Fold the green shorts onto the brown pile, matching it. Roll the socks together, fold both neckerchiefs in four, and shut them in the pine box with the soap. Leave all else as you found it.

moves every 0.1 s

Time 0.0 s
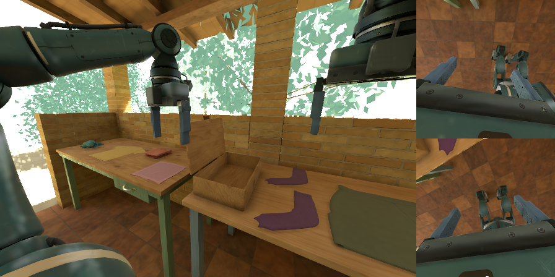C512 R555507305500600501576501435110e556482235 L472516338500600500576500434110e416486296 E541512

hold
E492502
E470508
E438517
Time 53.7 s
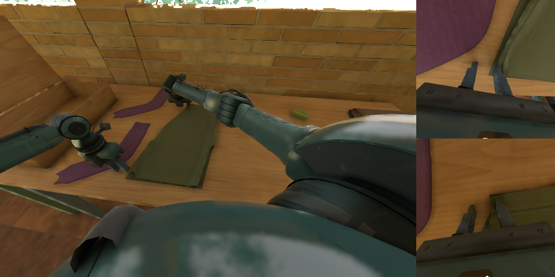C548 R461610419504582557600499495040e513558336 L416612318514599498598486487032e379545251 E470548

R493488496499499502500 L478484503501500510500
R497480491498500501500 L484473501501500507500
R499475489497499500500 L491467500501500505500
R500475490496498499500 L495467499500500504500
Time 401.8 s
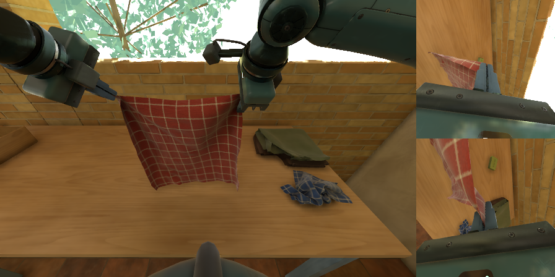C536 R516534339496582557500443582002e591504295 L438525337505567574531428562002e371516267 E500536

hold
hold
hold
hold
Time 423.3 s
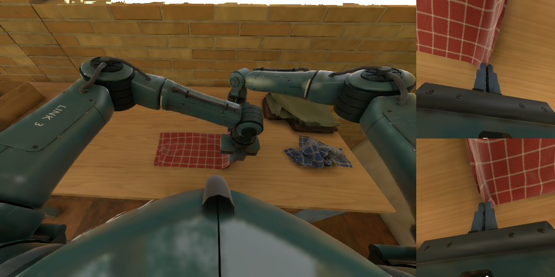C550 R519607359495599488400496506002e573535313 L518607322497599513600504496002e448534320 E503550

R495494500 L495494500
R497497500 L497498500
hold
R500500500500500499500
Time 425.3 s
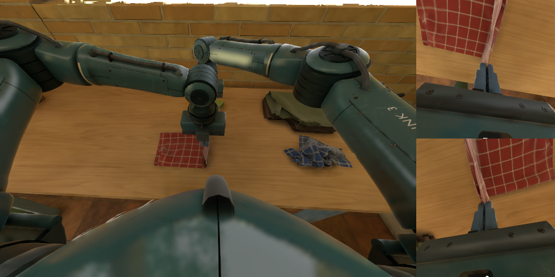C550 R493587361499599488400500506002e548527315 L493587323501599512600500495002e419521316 E503550

R495497501
L499499500
R500500501
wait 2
R501500500
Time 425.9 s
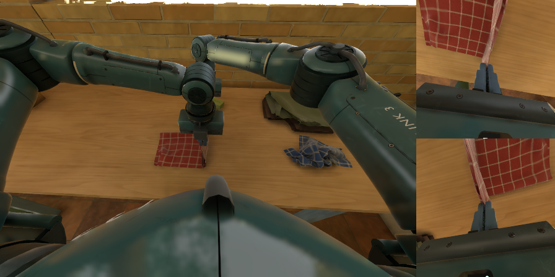C550 R492586361499599488400499506002e546527314 L492586323500599512600500495002e417521316 E503550

R502500500 L502500499 B500501500
R504500500 L504500499 B500503500
R505500500 L505500499 B501504500
R505500500 L505500499 B501505500
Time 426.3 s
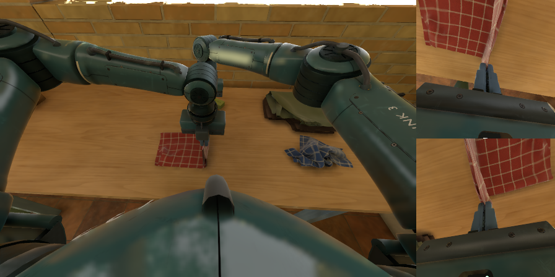C550 R493586360499599488400499506002e548527315 L493586323500599512600500495002e419521316 E503550

R506500499 L507500499 B501506501
R508500499e507496501 L508500498 B500508501
R509500499e509495500 L509500498 B501509501
R511500499 L510500498 B501510500
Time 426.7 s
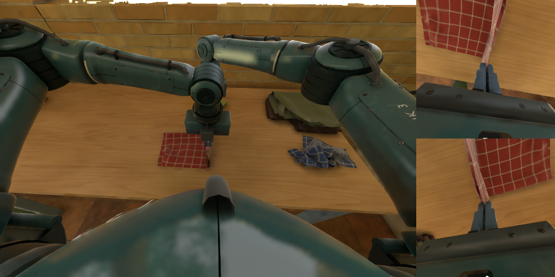C550 R496586360499599488400500506002e551525315 L496586323500599512600500495002e422521317 E503550

R512500499 L512500498 B501511501
R513500498 L513500498 B501512501
R513500498 L513500498 B501513501
R514500498 L514500498 B501514501
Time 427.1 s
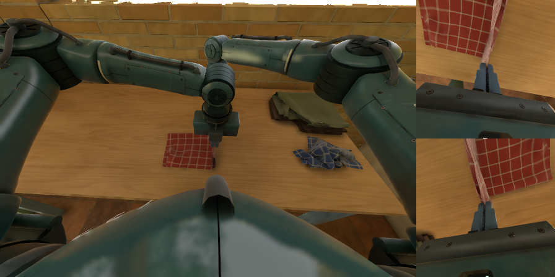C550 R502586359499599488400499506002e558525314 L502586322500599512600500495002e427521318 E503550

R516500498 L515500497 B502514501
R516500497 L515500497 B502515501
R517501498 L516500498500501500500 B502515501
R517500498 L517499498 B501516501
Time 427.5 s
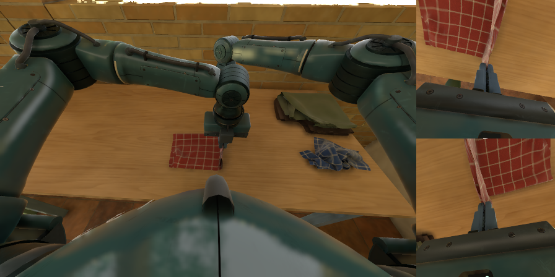C550 R509586358499599489400499506002e565524314 L508586321500599512600500494002e434521319 E503550

R517500497499501500500e514495497 L517499497e517497500 B501517501
R518500497 L517500497 B502517501
R517500497 L517500497 B502517501
R518501497 L518500497 B502517501
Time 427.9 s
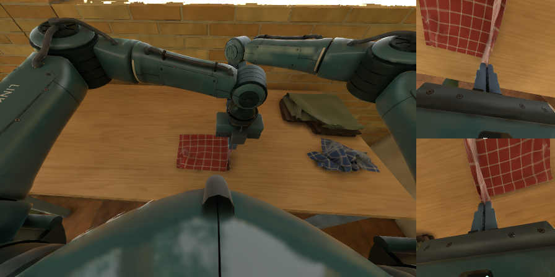C550 R516586357499599488400499507002e572523312 L516586320500599512600500494002e442521319 E503550

R518500497 L518500497 B502517501
R518499497 L518500497 B502517501
R517500497 L517500497 B501517501
R517500497 L517500497 B501516501
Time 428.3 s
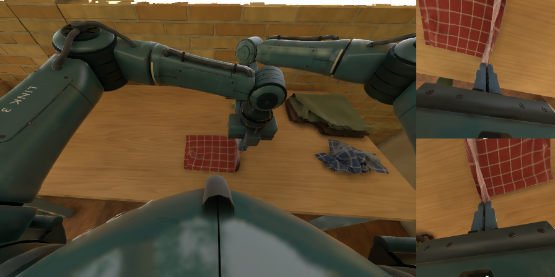C550 R524586356499599488400500506002e578523310 L523586318500599512600501494002e449521318 E503550

R517500497 L516500498 B501516501
R517500498 L516500498500501500500 B502515501
R516500498 L516500498 B502515501
R514500497500501500500e510495495 L515500498 B502514501
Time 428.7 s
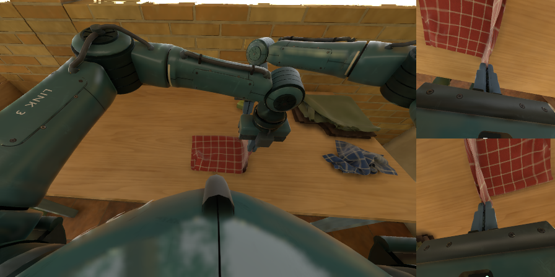C550 R531586355499599488400500507002e584523308 L530586317500599512600501493002e456522317 E503550

R514500497e510496495 L514500497501500499500 B501514501
R513500498 L513500497 B501513501
R512501498 L512500498 B501512501
R511500498 L511500498 B501510501
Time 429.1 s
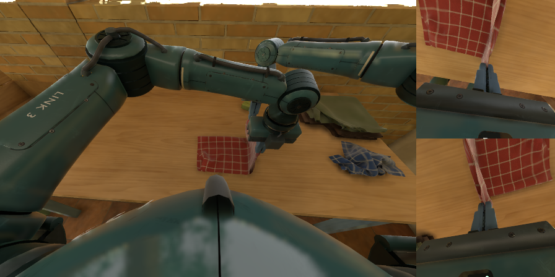C550 R537586354499599488400499507002e589522306 L536586317501599513600500493002e461523316 E503550

R510500498 L510500498 B501509501
R509500498 L509500498 B501508501
R508500499 L508500499 B501508500
R507500499 L506500500e507496497 B501507500
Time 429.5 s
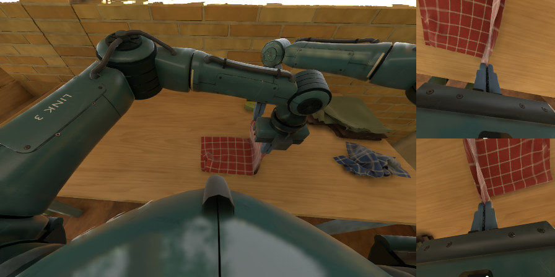C550 R541586353499599488400500507002e592523304 L540586316501599512600500493002e465523315 E503550

R505500499 L505499499e505498498 B500505500
R504500499 L504499499e502500499 B500503501
Le502499499 B500502500
R501500500
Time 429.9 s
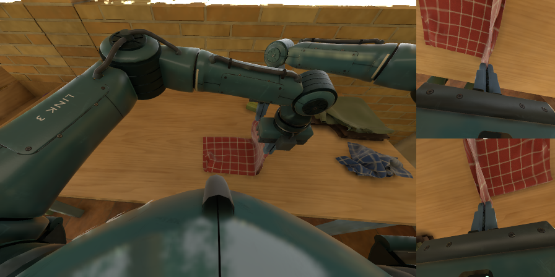C550 R543586353499599488400500507002e593523304 L542586316501599513600500493002e467523314 E503550

L501500500
L501500500
hold
hold
hold
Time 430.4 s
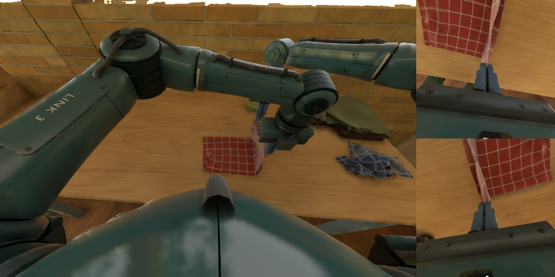C550 R543586353499599488400500507002e593523303 L542586316501599513600500493002e467522314 E503550

R497500500 L497500500
R492500501500500499500 L493500500500500499500
R487501501500500498500 L488500501500500498500
R483501501500499497500 L484501501500500498500
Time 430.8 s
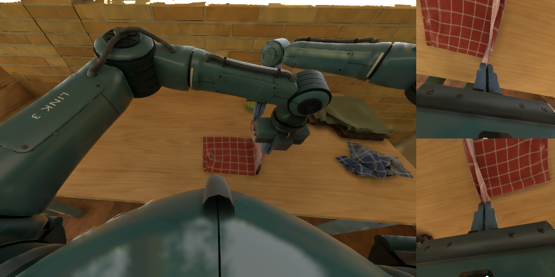C550 R540586353500599488400501507002e590523305 L539586316502599513600499493002e463522315 E503550

R481501502500499497500 L481502501499501497500
R478502502500500497500 L479502501499501497500
R478503502500500497500 L479502501499501497500
R478504502500500497500 L480503501499500497500
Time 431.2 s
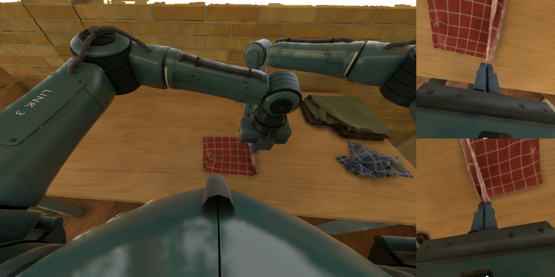C550 R531587354505599488400506507002e582523309 L531587316507599512599494492002e453523318 E503550

R479504502500499497500e477498508 L481504501500500497500
R480505502500499497500 L481505501500500498500
R481506502500500497500 L481507501499501498500
R481509502500500497500 L482510501499501497500e478502501
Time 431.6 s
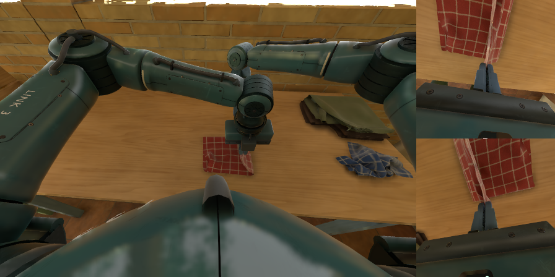C550 R522589354509599487401510506002e573523312 L522589317511599511599490492002e443525320 E503550

R481512502500500497500 L482512501500500497500e477505501
R481514501500500497500 L483513501500500497500e480506500
R482515501501499497500 L484516501e481508500
R483516501501499498500 L484516501500501498500
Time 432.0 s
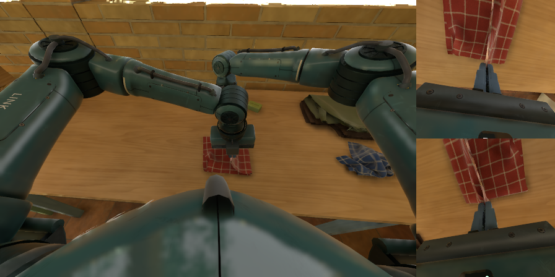C550 R514595355514598487401515505002e563526314 L515595317515598511599486491002e434526320 E503550

R483516501500500498500 L484515501500501497500
R483516501500500497500 L485516501499500497500
R484516501500499497500 L485516502499500497500
R485516501500499497500 L486517501500500497500
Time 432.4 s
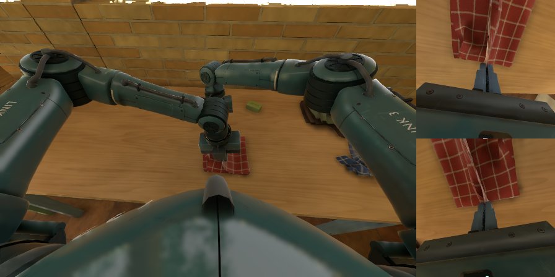C550 R507602355518598487402518505002e553531315 L508602318519598510598482491002e425531319 E503550

R485517501500500497500 L487517501500500497500
R485517501500500497500 L487517502500501497500
R486517501500499497500 L487518502500501497500
R486517500500499497500 L487518501500500497500
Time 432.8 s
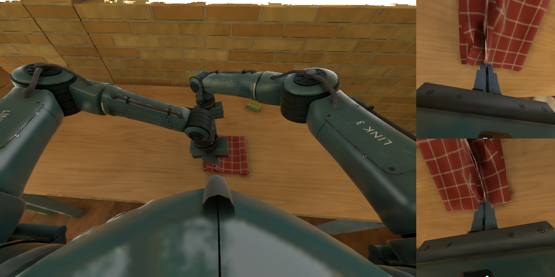C550 R500609355522597486403523504002e543537314 L503609318524597510597477490002e417537317 E503550

R488516500 L489516501500500498500
R490514500501500499500e482509496 L491514501e491505496
R493511500501500499500e484505497 L493511501500500499500e493504498
R494508499 L495508500e494503498
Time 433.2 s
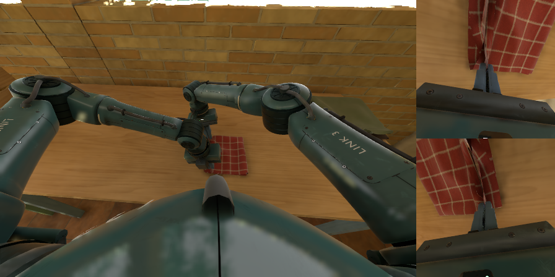C550 R496616355524596487403525504002e535543312 L499616319526596510596475490002e413541315 E503550

L497504500
R499500501500500500500 L499500501
hold
hold
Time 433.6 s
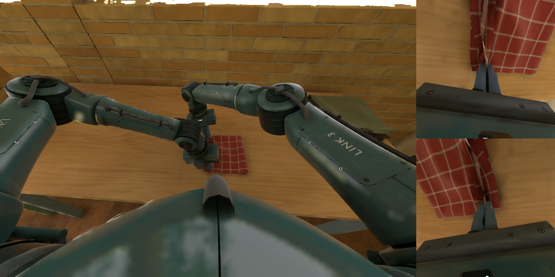C550 R495617355525596487403525504002e533543312 L498617319526596510596475490002e412541315 E503550

R498502500500500501500 L498502500500500501500
R495504499500500503510 L495504500500500503510
R493503499500501505500 L493503500500500505500
R492501500500501506521 L492501501501499506526
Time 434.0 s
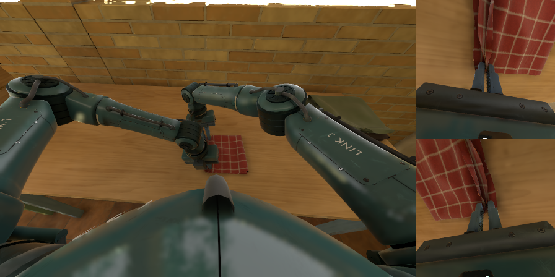C550 R493618355521597487402522505012e534543312 L496618319523597510597478490011e413540315 E503550

R492499501501501507500 L492499501501499507500
R491499501501501508510 L491498501501499508510
R486498502501501510500 L486498502501499510500
R479499501500501512500 L480499502501498512500
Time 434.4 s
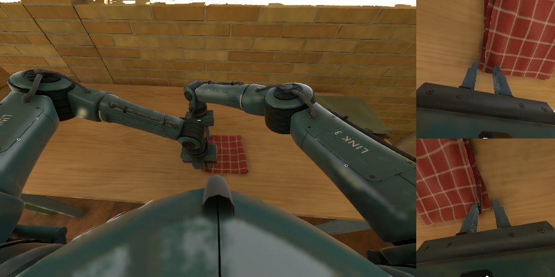C550 R488617355509599488401509506031e537543313 L492617319511599512599490491030e415538316 E503550

R477500501501502513500 L477499501501498513500
R479499502501502514504 L479498501501498514504
R487495502501501511500 L487495501500499510500
R495491501501501506504 L495491501500499506504e509488502
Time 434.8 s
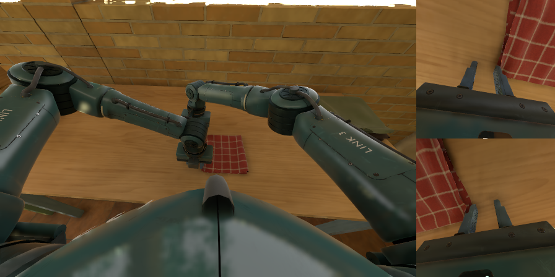C550 R480616356490599488401491508035e540544313 L483616320492599513599508494034e418535317 E503550

R498486500500501504500 L498487500500500504500
R499484500500500503500 L499484499500500503500
R500486500500500502500 L500486500500500502500
R500490499 L500489500
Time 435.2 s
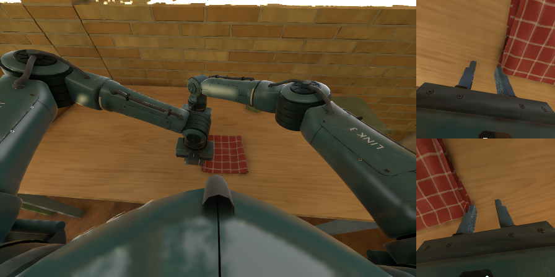C550 R480611356486598489401487509038e544542314 L483611320488598513599513494038e419530317 E503550

R500494500 L500494500500500501500
L500498500500500501503
hold
hold
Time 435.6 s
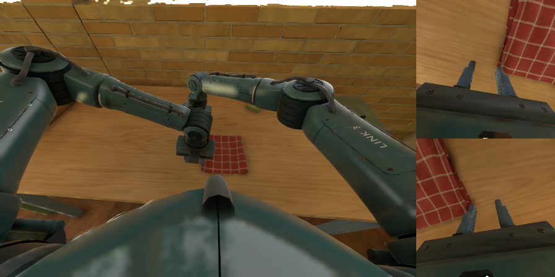C550 R480609356486598489401487509038e544541314 L483609320487598513599514494041e420529318 E503550

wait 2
R505496503500501500500 L502498501500500499500
R512490506501503500500 L505496502500500498503
R521483509501505499500e518486502 L508493503500500498500
R527479511501506499500 L510491503499500498506
